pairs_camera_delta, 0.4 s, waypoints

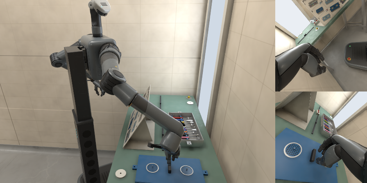R 165 347 979, 3 91 40, 37 -39 84, 20, tips 17 28 124, 25 65 125, 6 65 125, -13 40 66. L -346 27 1791, 1 91 41, -94 -13 32, 19, tips 17 -29 123, 25 -65 124, 6 -64 124, -13 -40 67. Base. Camera 810, -1 -91 -40

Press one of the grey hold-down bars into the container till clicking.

R: position x=+4 y=-36 z=+88 rotation rx=-0.7 ry=-23.7 rz=-10.2 grip=+15 thumb thumb_x=+0 thumb_y=-8 thumb_z=+0 index index_x=+1 index_y=+7 index_z=+0 middle middle_x=+0 middle_y=+8 middle_z=+0 ring ring_x=+0 ring_y=+1 ring_z=-1 | L: position x=+1 y=+0 z=+1 rotation rx=+0.0 ry=+0.0 rz=+0.1 grip=+1 thumb thumb_x=+1 thumb_y=+0 thumb_z=+0 index index_x=+0 index_y=+0 index_z=+0 middle middle_x=+0 middle_y=+0 middle_z=+0 ring ring_x=+0 ring_y=+0 ring_z=+0 | base forward=+0 left=+0 turn_left=+0.0
